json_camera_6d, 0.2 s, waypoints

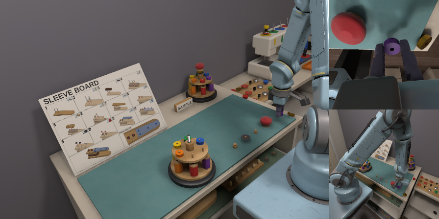R 454 15 1033, 12 85 51, 61 -47 64, 24. Camera 645, -12 -85 -51
{"arm": {"position": [0.454, 0.015, 1.033], "rotation": [-0.783, -0.235, 0.576, 0.610, -0.473, 0.636], "gripper": 0.024}}

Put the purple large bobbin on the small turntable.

{"arm": {"position": [0.419, 0.002, 1.008], "rotation": [-0.783, -0.234, 0.576, 0.610, -0.472, 0.637], "gripper": 0.000}}
